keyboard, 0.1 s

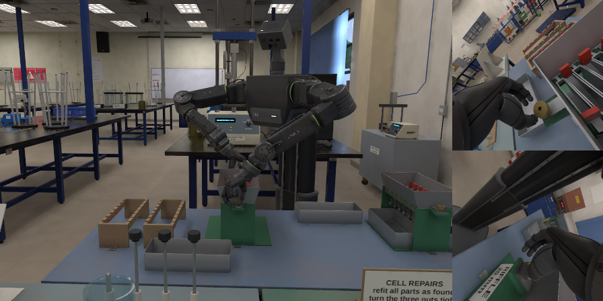R 66 384 1579, 6 94 -34, 98 0 18, 24, tips 15 21 104, 20 58 105, 5 58 105, -8 34 55, -18 33 50. L 32 379 1170, 0 100 0, 100 0 7, 24, tips 11 -22 104, 20 -58 105, 5 -58 105, -8 -34 55, -18 -33 50. Base. Camera 562, 0 17 99, 100 -1 0

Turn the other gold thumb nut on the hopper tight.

R> x3 L> thumb 0 1 0
